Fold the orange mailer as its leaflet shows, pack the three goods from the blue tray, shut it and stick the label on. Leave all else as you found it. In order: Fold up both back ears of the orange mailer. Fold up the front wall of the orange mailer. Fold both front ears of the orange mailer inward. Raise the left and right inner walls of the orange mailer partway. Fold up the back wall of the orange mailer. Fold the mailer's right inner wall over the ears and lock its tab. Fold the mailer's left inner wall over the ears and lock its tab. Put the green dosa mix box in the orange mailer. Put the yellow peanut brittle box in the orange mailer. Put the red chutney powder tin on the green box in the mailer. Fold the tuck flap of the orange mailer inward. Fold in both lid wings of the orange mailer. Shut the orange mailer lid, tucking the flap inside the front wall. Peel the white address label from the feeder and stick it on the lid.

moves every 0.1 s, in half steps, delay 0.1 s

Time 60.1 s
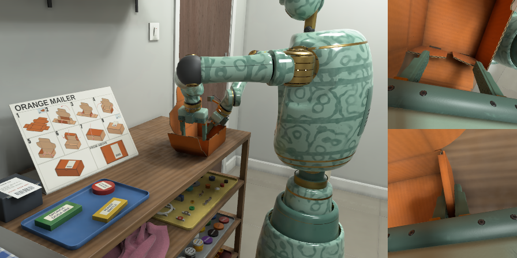C517 R519623638449584520538500593010e579541681 L506613584506598517593500464080e502532508

R502526502
hold
R502526502500498498509
R502526502502498498500
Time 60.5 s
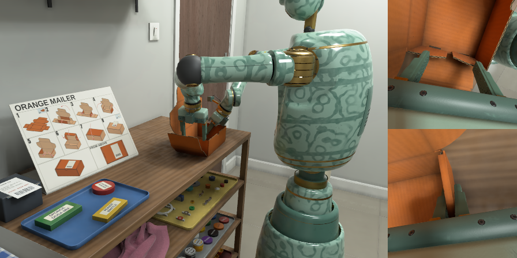C517 R519623638449584520538500593009e579541681 L506613584507598517593500464079e502532508

R500520502502498498510
R497510504504498501503
R497508504
R497512504
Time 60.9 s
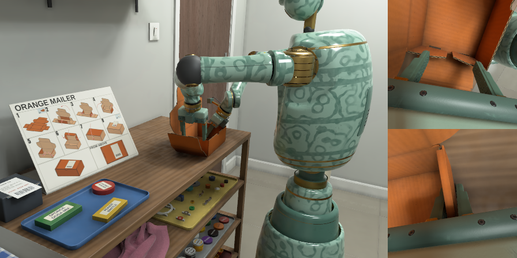C517 R520625638451584521537499593013e578542681 L506613584507598517593500464079e502532508

R497518504
R497524504
R499528504
R499530506
